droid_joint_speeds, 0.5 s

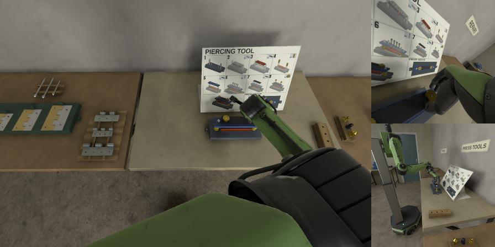R joints -9 41 109 -91 82, 384 -460 121, 0 -7 -100, 30 -95 6, 36, tips 15 21 125, 24 72 125, 6 72 125, -10 40 66. Torso joints 873. Base. Camera 113 -25 762, 48 -19 -86, -37 -93 0

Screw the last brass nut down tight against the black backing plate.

[-0.01, 0.00, -0.01, 0.02, 0.00, 0.62, 0.000, 0.000, 0.000, 0.000, 0.000, 0.000, 0.000, 0.000, 0.000, 0.000, 0.000, 0.000, 0.000, 0.000, 0.000, 0.000]
